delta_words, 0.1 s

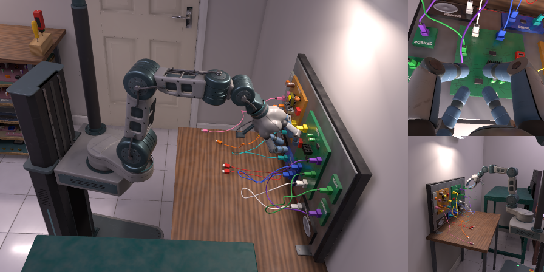R 334 686 862, 69 72 6, 39 -45 80, 36, tips 0 -28 157, 28 0 157, 0 28 157, -28 0 157. Base. Camera 1068, 6 62 78, 100 -9 0

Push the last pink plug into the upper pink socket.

R left 12 down 20 away 46 tipnear 5 ccw 13 tipleft 3 open 1t500500500i500500500m500500500r500500500 B500500500
